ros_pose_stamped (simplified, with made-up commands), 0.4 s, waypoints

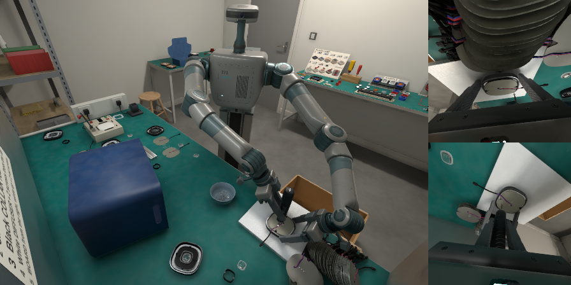R 684 307 144, 8 56 -83, -99 14 0, 33. L 669 358 33, -27 -51 -82, 88 -47 1, 109. Base. Camera 1245 160 825, -80 -19 -57, -24 97 2
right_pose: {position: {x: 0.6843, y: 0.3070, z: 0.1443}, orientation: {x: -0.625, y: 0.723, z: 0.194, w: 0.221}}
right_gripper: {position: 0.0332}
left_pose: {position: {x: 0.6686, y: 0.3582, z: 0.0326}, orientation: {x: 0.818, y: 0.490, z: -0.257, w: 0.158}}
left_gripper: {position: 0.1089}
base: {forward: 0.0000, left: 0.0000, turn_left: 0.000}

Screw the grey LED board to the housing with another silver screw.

right_pose: {position: {x: 0.6845, y: 0.3054, z: 0.1458}, orientation: {x: -0.625, y: 0.723, z: 0.194, w: 0.221}}
right_gripper: {position: 0.0240}
left_pose: {position: {x: 0.6683, y: 0.3580, z: 0.0322}, orientation: {x: 0.818, y: 0.491, z: -0.257, w: 0.156}}
left_gripper: {position: 0.0991}
base: {forward: 0.0000, left: -0.0001, turn_left: 0.000}
